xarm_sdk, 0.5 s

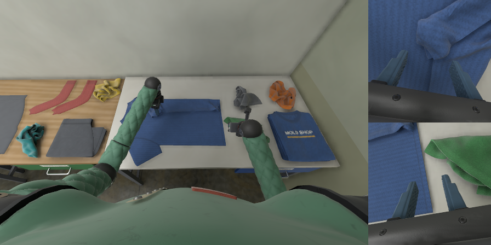R 546 -279 960, 57 0 -82, 0 -100 0, 39. L 714 168 897, 0 1 -100, 100 -3 0, 68. Base. Head 0 58. Camera 128 -2 1674, 52 0 -85, 0 -100 0
right.set_servo_cartesian([546.3, -278.9, 960.1, -180.0, -34.8, -0.3])
right.set_gripper_position(304)
left.set_servo_cartesian([714.0, 168.4, 897.0, 179.9, -0.5, 88.3])
left.set_gripper_position(528)
base.move(0.0, 0.0, 0.0)
head.move(0.0, 58.0)

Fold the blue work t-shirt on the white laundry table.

right.set_servo_cartesian([546.0, -278.5, 960.4, -180.1, -34.8, -0.2])
left.set_servo_cartesian([716.0, 165.5, 893.2, 179.9, 0.1, 89.8])
base.move(0.0, 0.1, 0.0)
head.move(0.1, 58.0)
